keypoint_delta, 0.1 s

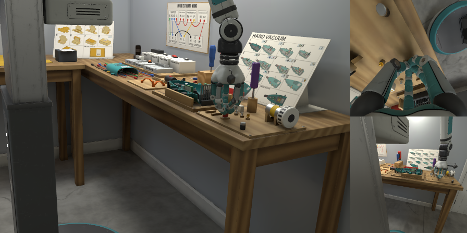R 176 291 1133, 2 100 0, -54 1 84, 0, tips 0 -2 143, 11 -4 144, 5 8 144, -6 8 144, -12 -5 145. Base. Camera 1179, 1 27 96, 100 -4 0

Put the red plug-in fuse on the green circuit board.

R498510500507501484486500518t500514489i474508480m485478480r515479480l526509480 B500500500
